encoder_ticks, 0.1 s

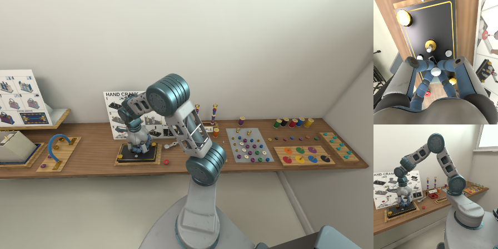R joints 54 -67 26 108 0 46 110, 525 -49 67, 0 0 -100, -12 -99 0, 18, tips 0 -18 157, 19 0 156, 0 19 157, -19 0 157. Torso joints 568. Base. Head -43 45. Camera -1 108 742, 52 -48 -71, -68 -73 0
2664,1285,2339,3278,2047,2575,3301,18,0,-18,157,19,0,156,0,19,157,-19,0,157,568,0,0,2048,1557,2559

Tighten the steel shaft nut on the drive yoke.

2664,1286,2340,3277,2046,2575,3297,23,0,-21,157,22,0,156,0,22,157,-22,0,157,568,0,0,2048,1557,2559
